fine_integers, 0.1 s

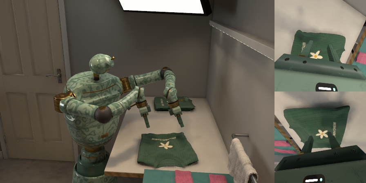R 425 138 980, 28 11 -96, -74 65 -14, 49. L 567 294 980, 32 17 -93, 74 -66 13, 50. Base. Camera 1442 -915 1708, -68 65 -33, 69 72 -1
42535,13820,98005,-11986,25772,-283,4919,56653,29444,97958,-27838,-12803,-5829,4956,0,0,0

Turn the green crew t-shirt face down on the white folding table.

42618,13673,97986,-11981,25777,-256,4919,56723,29304,97963,-27826,-12785,-5826,4957,1196,-1957,341
